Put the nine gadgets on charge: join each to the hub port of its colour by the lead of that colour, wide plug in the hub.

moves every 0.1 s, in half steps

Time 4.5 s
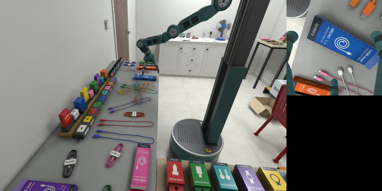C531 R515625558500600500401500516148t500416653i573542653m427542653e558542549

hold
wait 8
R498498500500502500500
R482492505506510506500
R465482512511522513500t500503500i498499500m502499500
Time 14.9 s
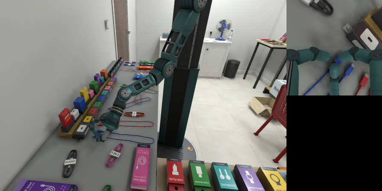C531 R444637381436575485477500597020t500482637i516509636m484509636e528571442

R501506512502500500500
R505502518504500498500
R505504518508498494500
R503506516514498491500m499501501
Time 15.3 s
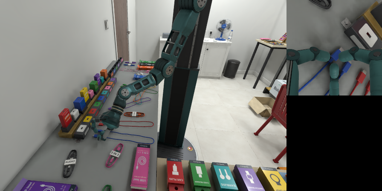C531 R445638384438577487476497597019t500482637i516509636m485509636e529572443

R498510506523496485500
R498514496531496478500m498501502
R498514494533498476500
R500512494527500480500
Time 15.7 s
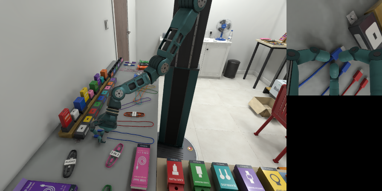C531 R444641385449586503473481594019t500482637i516509636m485509636e521566436

R500510498517500487500
R502506500508500494500
R502506500
R502508500500500500500t500503500i498499501m502499501
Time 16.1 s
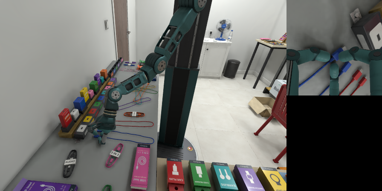C531 R444642385453588508472476593019t500482636i516509636m485509636e516562432

Rt500505500i496498500m504498500
hold
R500508498t500504500i495497500m504498500
Rt500504500m504498500
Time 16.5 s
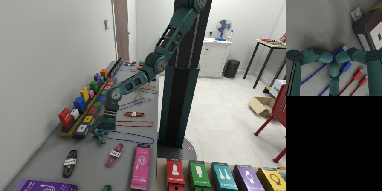C531 R445642385453588508471476593010t500487636i512507636m488507636e516562432

Rt500504500i496498500
Rt500504500i496497500m503498501
Rt500499500m499500500
Ri495497500
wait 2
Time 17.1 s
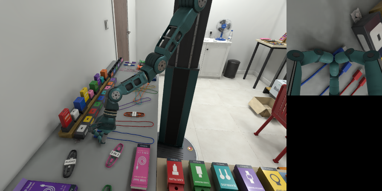C531 R445642385453588508472476593006t500489637i509505637m490506636e516562432

Ri495497500
Rt500502498i498499498m503498498
Rt500505497i495497496m507496496
Rt500507496i493496495m509495494
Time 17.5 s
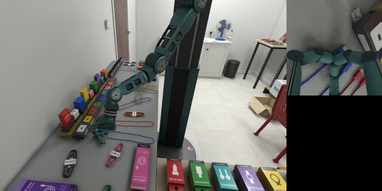C531 R445642385453588508472476593002t500489636i505503634m490506636e516562432

hold
hold
hold
hold
Rt500507495m508495494
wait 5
R498500500
R498494500
